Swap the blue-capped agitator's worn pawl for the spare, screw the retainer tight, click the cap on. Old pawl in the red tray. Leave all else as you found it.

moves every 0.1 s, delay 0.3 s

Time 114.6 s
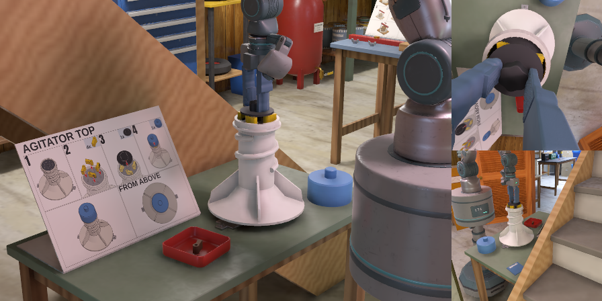C520 R524630674501600500547499412036e570497627

R492499503501562501500
R493499504501562501500
R494499506501562501500
R496499507501562501500
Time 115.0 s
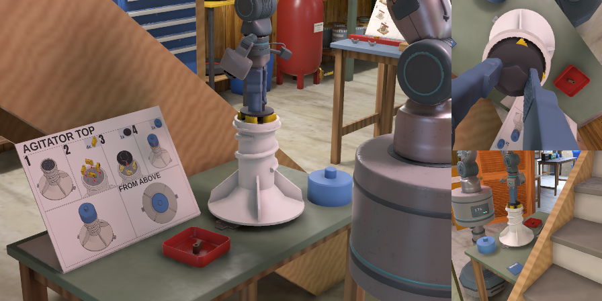C520 R520631674501600499463500407036e568497627

R498499508501562501500
R500499509501562501500
R502499509501562501500
R504499508501562501500
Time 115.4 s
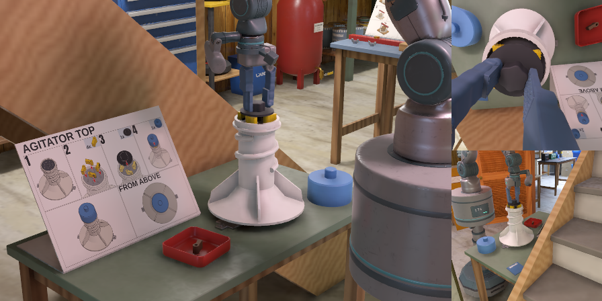C520 R517631676501600499405500469036e566499629

R506499507500562501500
R508500506500562501500
R509500504500562501500
R510500503500562500500
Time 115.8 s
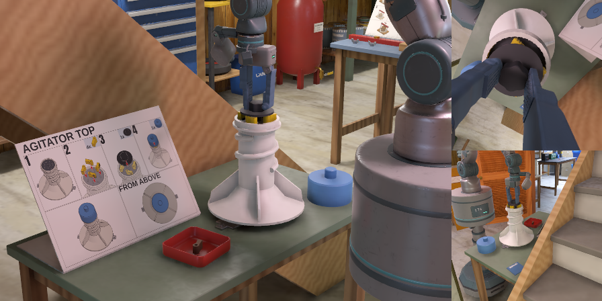C520 R518631680500600500415501553036e566500631

R511500500500562500500
R511500499500560500500
R509500497500552500500
R507500497500541500500
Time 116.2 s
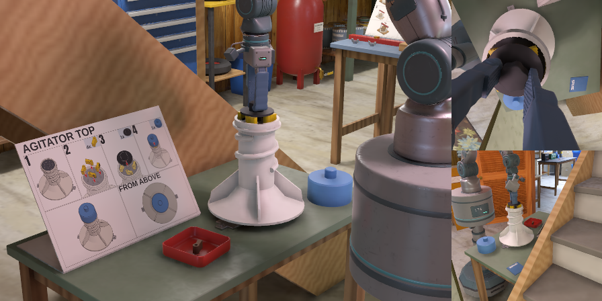C520 R521631682500600500487500599036e567500632

R505500497500523500500
R503500498500509500500
hold
hold
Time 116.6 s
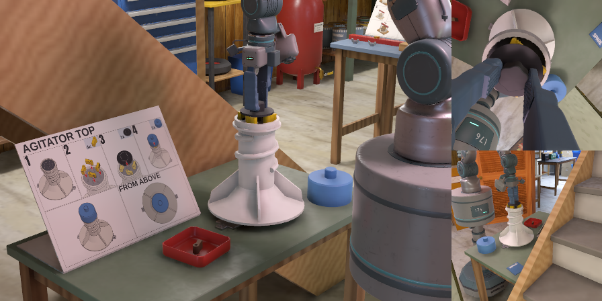C520 R524631682500600500552500586036e569499632

R502499500500499500511
R502499501500497500500
R501499503500486500500
R498499504500472500500
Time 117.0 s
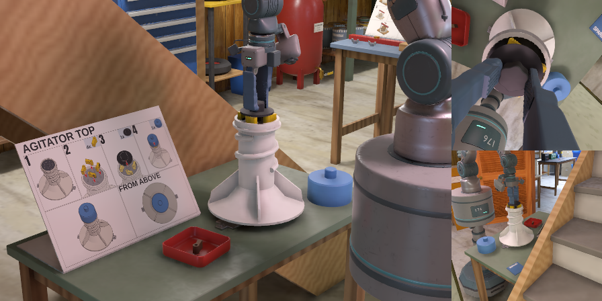C520 R524631682500600500555500584036e569499631

R493498503500456500500
R490498501501445500500
R489499499501439500500
R490499496500438500500
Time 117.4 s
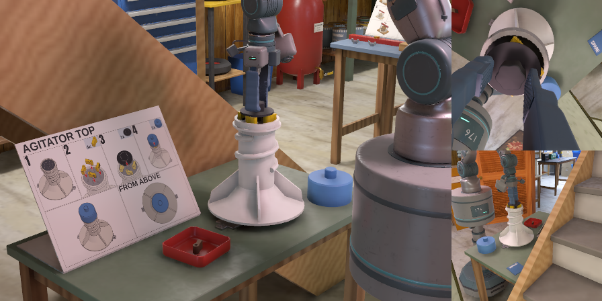C520 R523631683500600500531500595047e569499632

R490499494500438500500
R491498492500438500500
R494499490501438500500
R496499489500438501500
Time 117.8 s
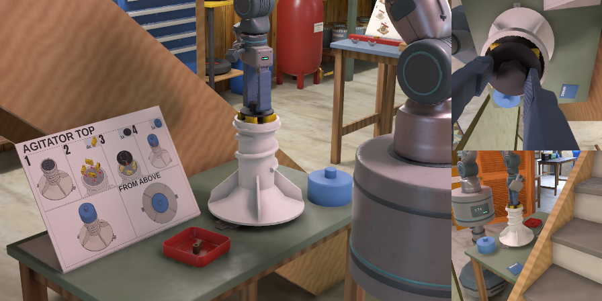C520 R519631682500600500449501586047e567500632

R499499488500438501500
R501498488500438500500
R504499487500438500500
R506499488500438500500
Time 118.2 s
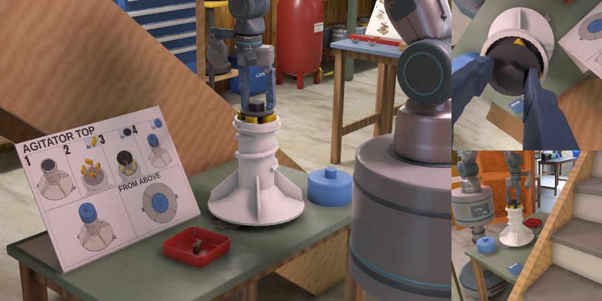C520 R516631679500600500401500516047e565500631

R508499490500438500500
R510498492500438500500
R512499494500438499500
R513499497500438499500
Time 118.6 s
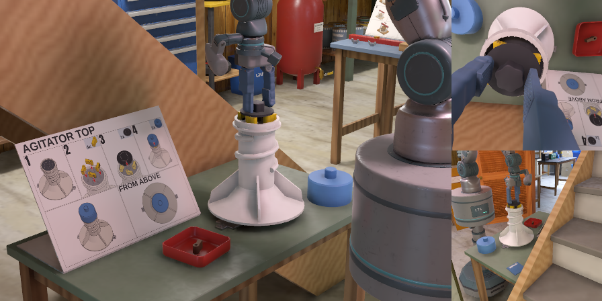C520 R517631674500600500425500434047e566498628

R513499500500438500500
R513499502500439500500
R512499504500439500500
R511498506501438499500
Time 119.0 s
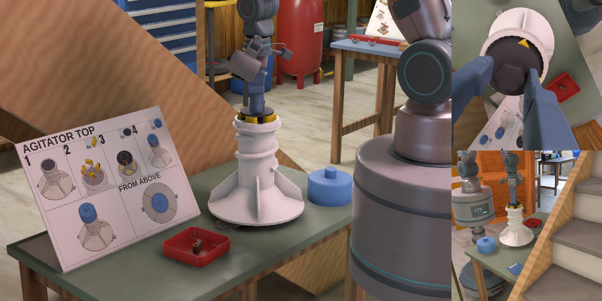C520 R522631672500600500502500400047e568497627

R509499508501438499500
R507499510500438500500
R504499511500438500500
R502499511501439500500
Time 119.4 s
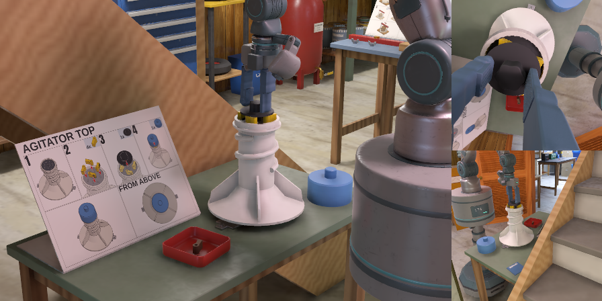C520 R526631674500600500578500437047e571496627

R499499509501447499500
R497499506501459499500
R497498502500477500500
hold
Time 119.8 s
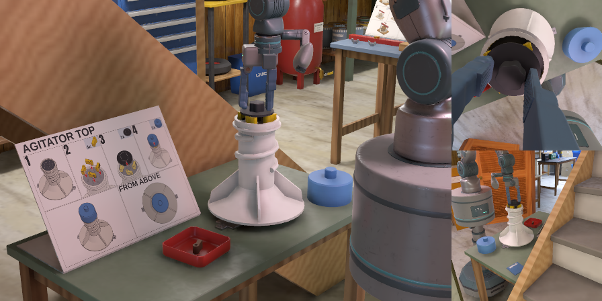C520 R527631679500600500598500518047e571497629

R501499499500499500500
hold
R501499500
R501499500500500500460
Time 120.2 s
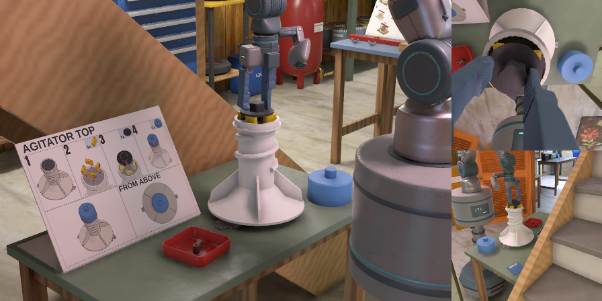C520 R526631680500600500589500545047e570498630

R501499499500500500460
R500499498500502500460
R500498497500512501460
R502498495500525501490
R502498493500540501490
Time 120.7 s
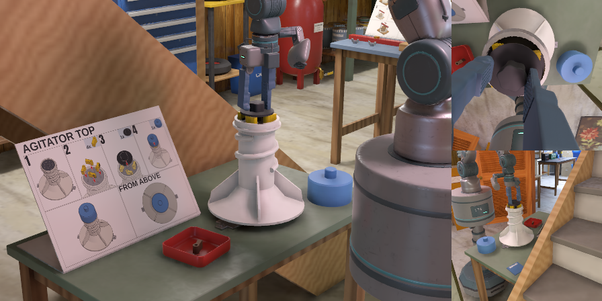C520 R526631680500600500589500545044e570498631

R501498492500550501490
R500498491500555501500
R498498491500556501500
R497498492500556501500
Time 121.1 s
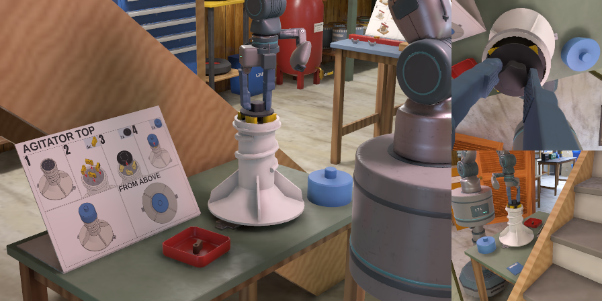C520 R526631678501600500599499515036e570497630

R495498493500556501500
R494498494500556501500
R493498495500556501500
R493498497501556501500
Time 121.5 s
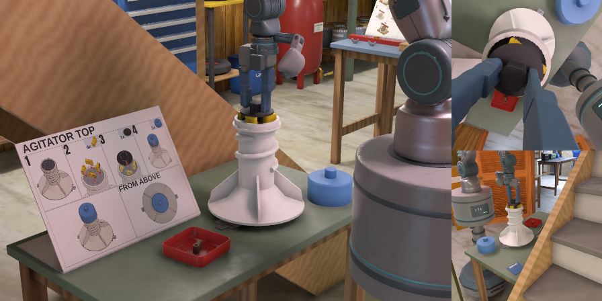C520 R525631675501600500580499441036e570497628

R493499499501556501500
R493499501501556501500
R493499502501556501500
R494499504501556501500
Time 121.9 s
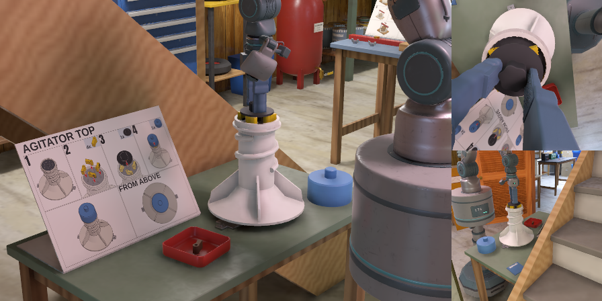C520 R522631673501600499514499401036e569497627

R495499505501556501500
R496499506501556501500
R498499507501555501500
R499499506500548500500
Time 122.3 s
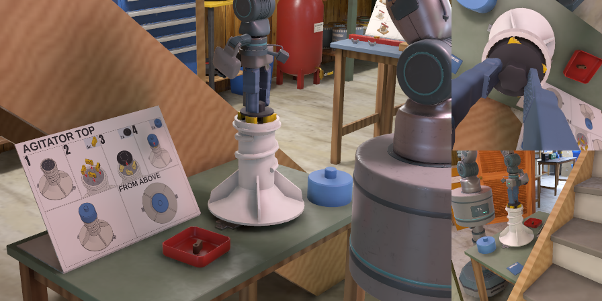C520 R519631674500600499440500420036e567498628

R500499505500537500500
R501499502500521500500
R501499500500508500500
hold
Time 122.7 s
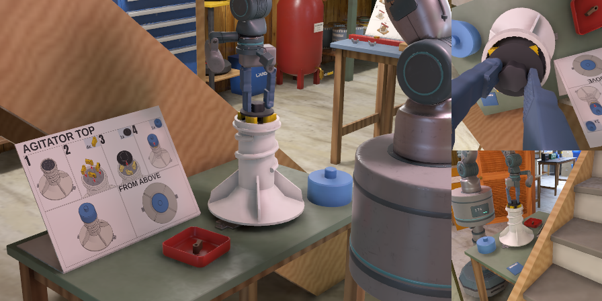C520 R517631677500600500401500483036e566499630

hold
R501499500500509500500
R502499502500518500500
R502499503500528500500
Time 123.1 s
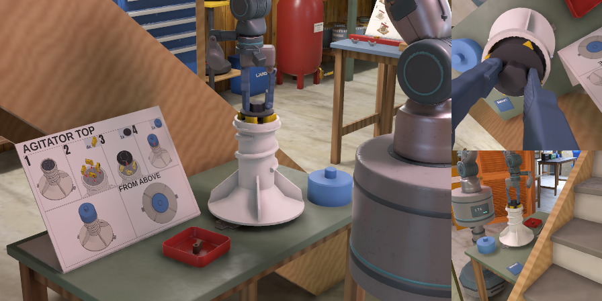C520 R517631678500600500400500502036e566500630

R503499504500534500500
R503499504500533500500
R503499502500526500500
R502499501500515500500
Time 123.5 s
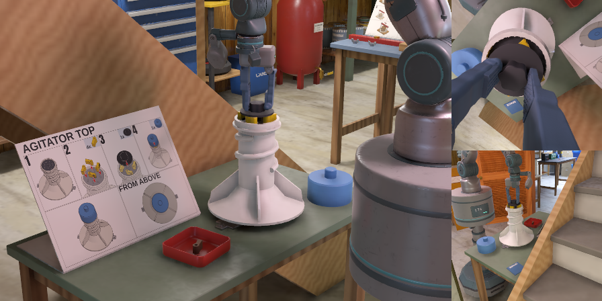C520 R517631679500600500403500524036e566500631

hold
R501499499
hold
R501499499500502500500
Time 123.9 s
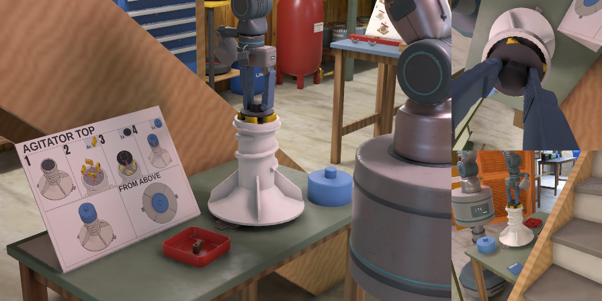C520 R518631680500600500418500558036e566500631

R502499500500511500500
R504499501500524501500
R506499503500538501500
R508499503500548501500
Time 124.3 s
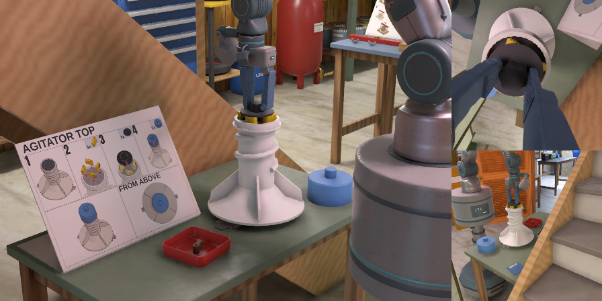C520 R518631681500600500420500560036e566500631

R509499502500553501500
R509499501500553500500
R508499499500546500500
R507499499500536500500
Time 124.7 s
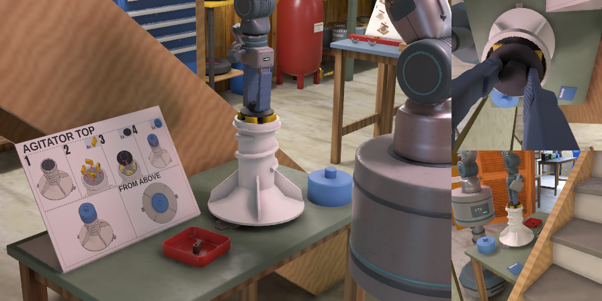C520 R520631682500600500464500593036e567500632

R504499499500521500500
R503499498500510500500
R502499499
hold
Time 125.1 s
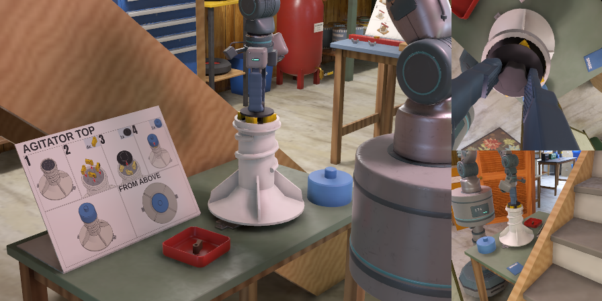C520 R522631682500600500520500598036e568499632

R502499499500501500511
R502498500
R502498501500499500500
R500498502500488500500
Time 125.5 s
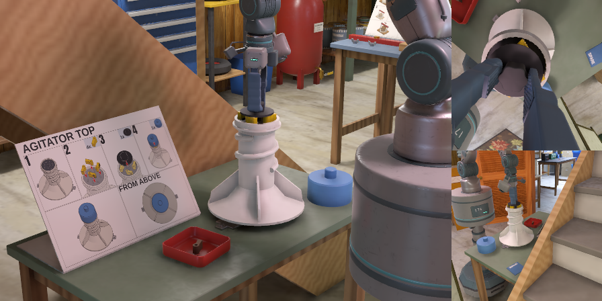C520 R522631682500600500523500597036e568499632

R496498503500475500500
R493498502500459500500
R491499499500448500500
R490499495501443500500
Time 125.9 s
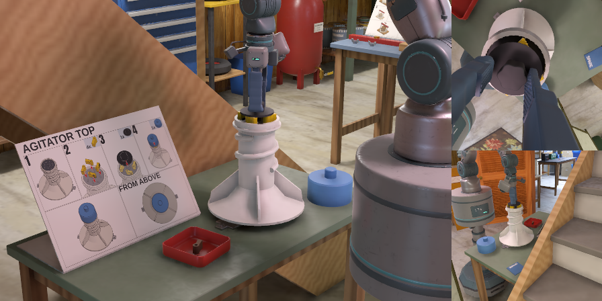C520 R522631683500600500513500599047e568499632

R491499493501442500500
R492498492500442500500
R494498491500442500500
R496499490500442500500
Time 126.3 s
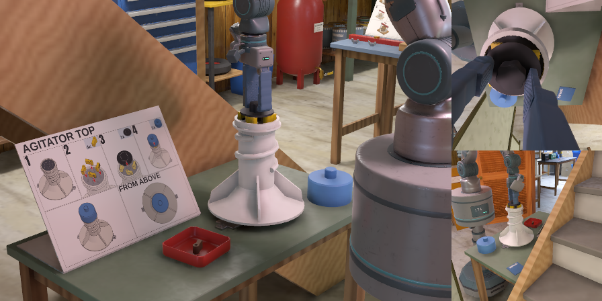C520 R518631682500600500444500583047e566500632

R499499488500442500500
R502499488500442500500
R504498488500442500500
R506499489500442500500
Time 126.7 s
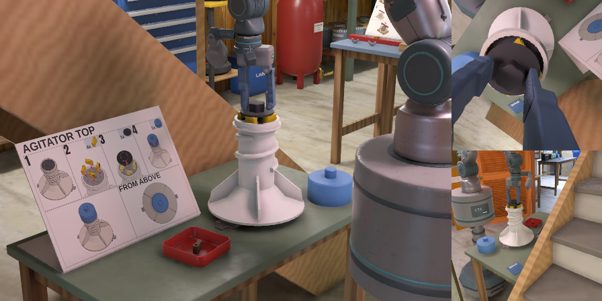C520 R516631679501600500401501516047e565500631

R507499490500442500500
R509499492500442500500
R510498494500441500500
R512499496500441500500
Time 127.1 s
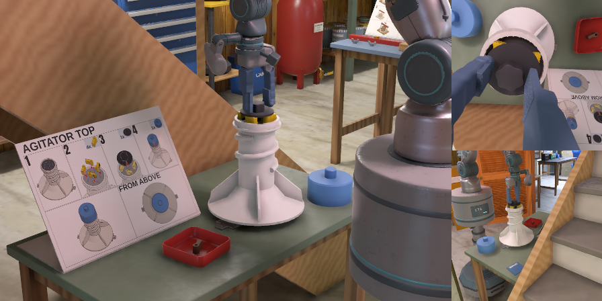C520 R517631674500600501421501439047e566499628

R512499498500442499500
R513499500500442499500
R512499503500442499500
R511499505500442500500
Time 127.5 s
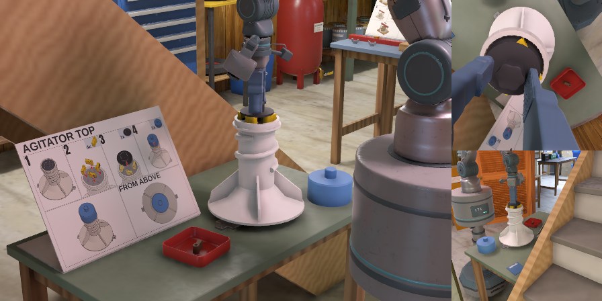C520 R521631672499600500492500400047e568497627

R510499506500442500500
R508499508500442500500
R507499509501442499500
R504499510501442499500
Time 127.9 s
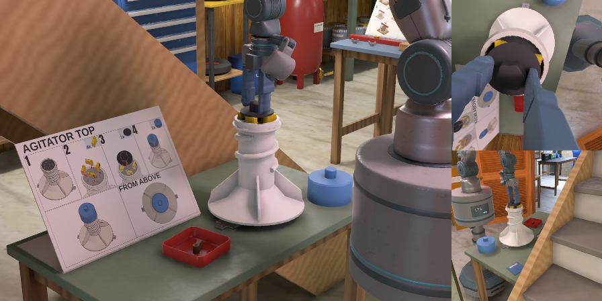C520 R525631674500600500567500426047e570496627

R501498510501443500500
R499498509500451500500
R498499506500461500500
R498499502501478500500
